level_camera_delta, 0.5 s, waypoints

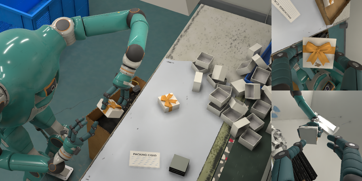R -141 1245 968, 58 -70 41, -58 -71 -40, 57, tips 0 -38 146, 12 36 147, -12 36 147. L -51 1199 1018, -37 77 -52, -60 -63 -50, 71, tips 0 49 145, 12 -39 146, -12 -39 146. Camera 2157, 3 73 68, 100 -4 0

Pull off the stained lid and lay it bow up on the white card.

R500500500500500500499t500500500i500500500m500500500 L450502479492507508485t500487499i500511499m500511499
